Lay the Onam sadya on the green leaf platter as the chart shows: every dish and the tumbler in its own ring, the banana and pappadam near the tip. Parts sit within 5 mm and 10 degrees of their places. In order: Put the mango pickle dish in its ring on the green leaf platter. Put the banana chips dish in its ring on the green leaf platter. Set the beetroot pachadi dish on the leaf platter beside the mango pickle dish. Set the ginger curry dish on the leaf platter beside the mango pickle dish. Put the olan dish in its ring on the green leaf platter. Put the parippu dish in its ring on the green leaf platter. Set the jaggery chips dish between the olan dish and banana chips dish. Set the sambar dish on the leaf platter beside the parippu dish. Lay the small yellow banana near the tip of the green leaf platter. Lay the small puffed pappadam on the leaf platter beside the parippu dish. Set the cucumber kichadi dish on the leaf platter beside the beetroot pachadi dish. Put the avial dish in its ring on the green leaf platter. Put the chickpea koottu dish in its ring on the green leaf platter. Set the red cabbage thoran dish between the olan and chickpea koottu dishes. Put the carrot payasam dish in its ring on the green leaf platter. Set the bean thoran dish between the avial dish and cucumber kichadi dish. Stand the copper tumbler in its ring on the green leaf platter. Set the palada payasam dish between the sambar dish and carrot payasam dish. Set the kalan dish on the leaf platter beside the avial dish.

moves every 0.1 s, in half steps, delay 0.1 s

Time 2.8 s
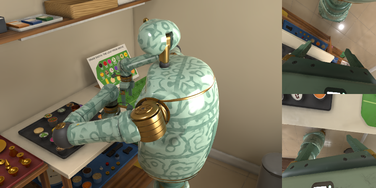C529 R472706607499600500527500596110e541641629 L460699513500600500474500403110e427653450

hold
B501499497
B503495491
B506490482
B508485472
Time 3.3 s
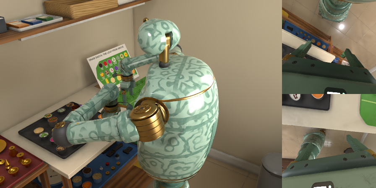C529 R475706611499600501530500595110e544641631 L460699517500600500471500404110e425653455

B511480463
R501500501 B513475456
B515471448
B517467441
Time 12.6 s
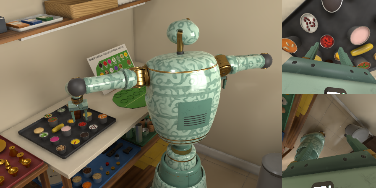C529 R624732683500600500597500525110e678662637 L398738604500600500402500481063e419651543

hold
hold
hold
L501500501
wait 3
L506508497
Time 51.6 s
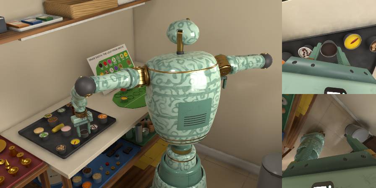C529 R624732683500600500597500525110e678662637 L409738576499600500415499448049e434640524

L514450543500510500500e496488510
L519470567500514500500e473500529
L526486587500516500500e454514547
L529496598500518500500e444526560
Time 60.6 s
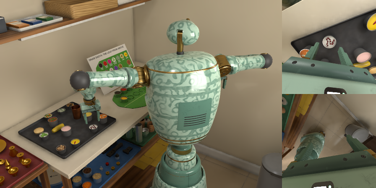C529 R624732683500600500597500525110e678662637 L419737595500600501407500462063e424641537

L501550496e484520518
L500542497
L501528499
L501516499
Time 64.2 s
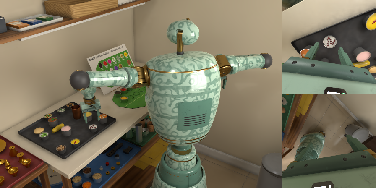C529 R624732683500600500597500525110e678662637 L419734596500600500407500463064e425639536

hold
hold
hold
L500500497
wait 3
L500512497
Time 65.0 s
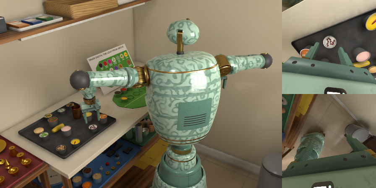C529 R624732683500600500597500525110e678662637 L419735595500600500407500463064e425639536

L498528493
L498544493e489522509
L498552496
L500544497
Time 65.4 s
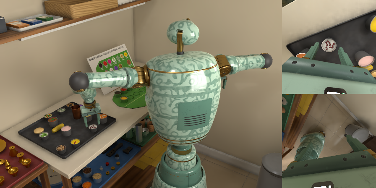C529 R624732683500600500597500525110e678662637 L418744594500600500407500463064e422643539

L500530497
L501516499
L501506499
hold
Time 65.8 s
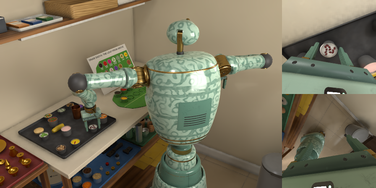C529 R624732683500600500597500525110e678662637 L418748594500600500407500463064e421645541

L500500500
L500500500500500500481
hold
hold
hold
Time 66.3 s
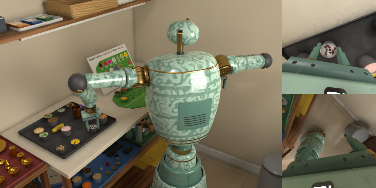C529 R624732683500600500597500525110e678662637 L418748594500600500407500463049e421645541

hold
L500498500500500500492
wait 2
L500486500500500500490
L500470500
L501450501
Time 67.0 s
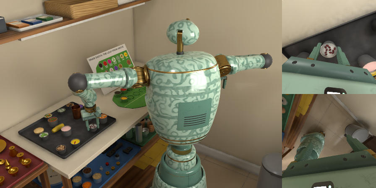C529 R624732683500600500597500525110e678662637 L418745594500600500407500463049e422643540

L505436507501502499500
L512438522500504500500e511488485
L521448539500506500500
L532468560500510500500
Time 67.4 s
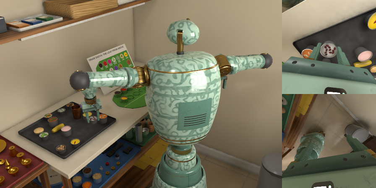C529 R624732683500600500597500525110e678662637 L422731600500600500406500466049e424640537

L542486578500514500500
L549496589500516500500
L550500593501516499500
L553500596501516499500
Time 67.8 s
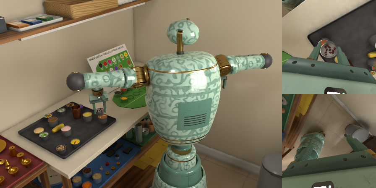C529 R624732683500600500597500525110e678662637 L431730618500600500403500476049e415649552

L553498596500516500500
L553498596501518501500
L553500596503518500500
L553500596501516499500
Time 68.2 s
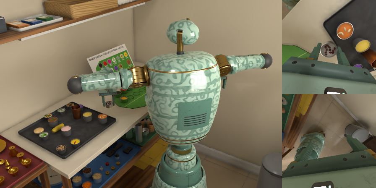C529 R624732683500600500597500525110e678662637 L443730639500600500401500489049e411665575

L556498596500516500500e513548616
L556498596501518501500
L553498596501518501500
L553500593503516500500
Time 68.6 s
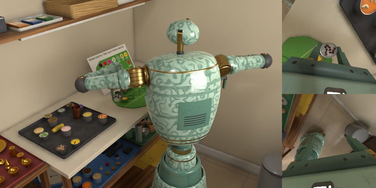C529 R624732684500600500597500525110e678662637 L455730660500600499400500502049e415675600

L552500594503516500500
L550500593503516500500
L552498594503516500500
L553500593501516501500
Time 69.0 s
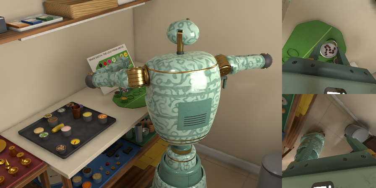C529 R624732683500600500597500525110e678662637 L468730684500600499401500516049e427678622

L553500593501516501500
L549500589503516500500
L543500581503514500500
L535506565503512500500
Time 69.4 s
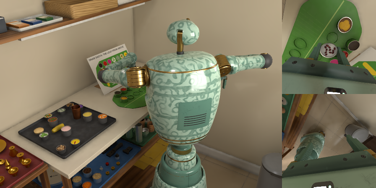C529 R624732684500600500597500525110e678662637 L479730703500600499404501527049e443679638

L526512551503510500500
L514518532
L505520515503502500500
L500514503
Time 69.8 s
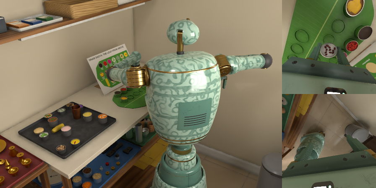C529 R624732684500600500597500525110e678662637 L482734709500600500405500531049e451680643

hold
hold
hold
hold
L499512499
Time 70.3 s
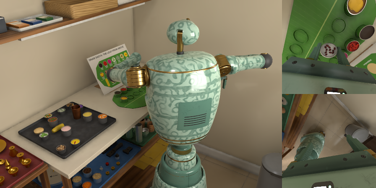C529 R624732683500600500597500525110e678662637 L482734709500600500405500531049e451681643

L499528499
L499544499
L500550500
L501542499
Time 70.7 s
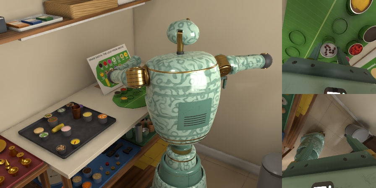C529 R624732683500600500597500525110e678662637 L482743709500600500405500531049e453685642

L500528497
L500516497
L500508500500500500514
hold
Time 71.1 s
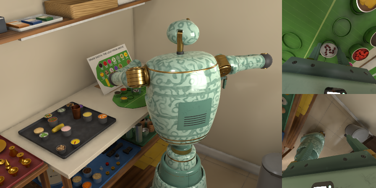C529 R624732683500600500597500525110e678662637 L482748709500600500405500531063e454687642

hold
hold
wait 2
L500484500
L499468499
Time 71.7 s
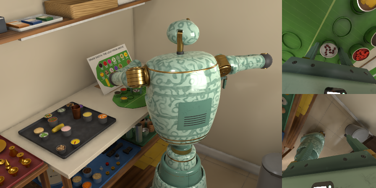C529 R624732684500600500597500525110e678662637 L482747709500600500405500531063e454687642

L499446499
L498430496
L491426489500498500500
L479432478500494500507
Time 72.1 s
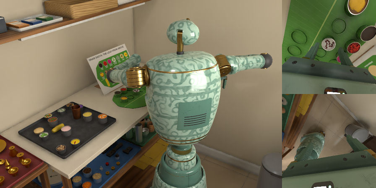C529 R624732684500600500597500525110e678662637 L481733708500600501405500530063e449680642

L465452462497490500500
L451472447497488500500
L437488433500484500500
L426496421499480499500
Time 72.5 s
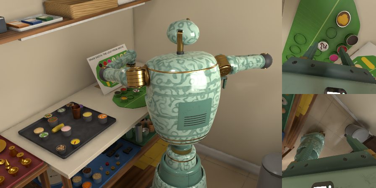C529 R624732684500600500597500525110e678662637 L468726695500600501402500520070e436677633

L423500418499480499500
L423500415497480500500
L425500416497480500500
L423500418497480500500
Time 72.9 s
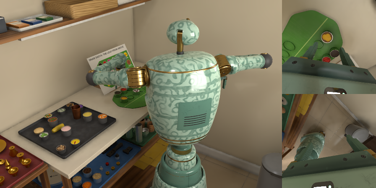C529 R624732683500600500597500525110e678662637 L454726679500600501400500506070e421674615

L422500417499480499500
L423500415499480499500
L423500415497480500500
L423500418497480500500
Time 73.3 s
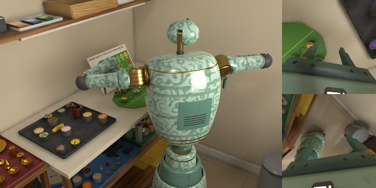C529 R624732683500600500597500525110e678662637 L437726661500600501400500491070e412670593

L425500419499480499500
L425500416500480500500
L426500418499482501500
L425500419497482500500
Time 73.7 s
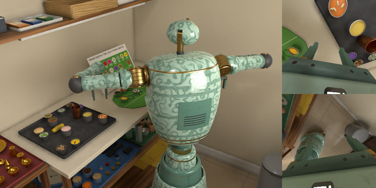C529 R624732683500600500597500525110e678662637 L420726643500600501403500477070e410661572

L429500426499482499500
L440504433500484500500
L451514447499486501500
L466524463499490501500
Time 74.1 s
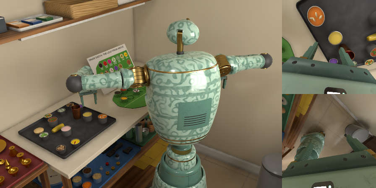C529 R624732683500600500597500525110e678662637 L406728627500600500407500464070e412654559

L481528479
L493524490
L500514497
hold
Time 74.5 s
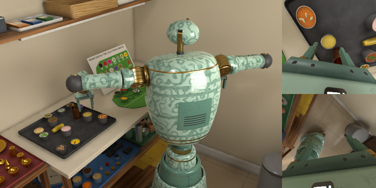C529 R624732683500600500597500525110e678662637 L404732625500600500407500463070e413654558

hold
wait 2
L501512499
L504528496
L504542496
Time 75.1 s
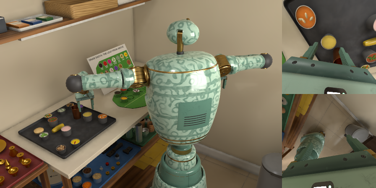C529 R624732683500600500597500525110e678662637 L405734625500600500407500463070e413654559

L504550496
L503542497
L501530499
L500516500
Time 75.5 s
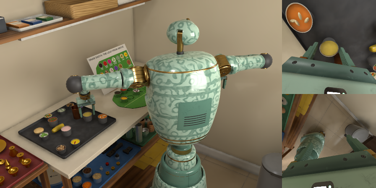C529 R624732683500600500597500525110e678662637 L405744625500600500407500463070e412657561

hold
hold
L500500500501500499481
hold
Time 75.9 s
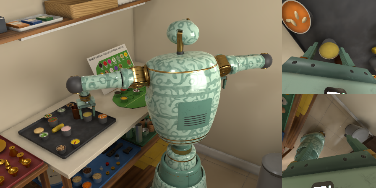C529 R624732683500600500597500525110e678662637 L405745625500600500407500463070e412657561

hold
hold
hold
L501500499500500500492
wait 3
L499486499499500501490
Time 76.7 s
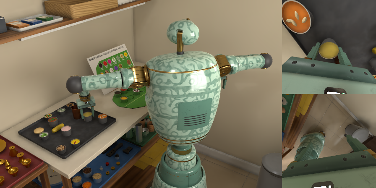C529 R624732683500600500597500525110e678662637 L405745625500600500407500463056e412657561

L500470500
L503448503
L507434507
L519434515500504500500
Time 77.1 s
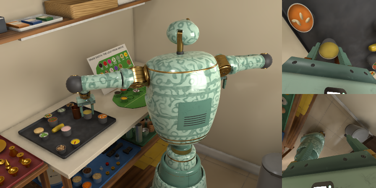C529 R624732683500600500597500525110e678662637 L406737625499600500407499463056e413654559

L535448524500508500500
L555468540500510500500
L571484553500512500500
L581494559500516500500
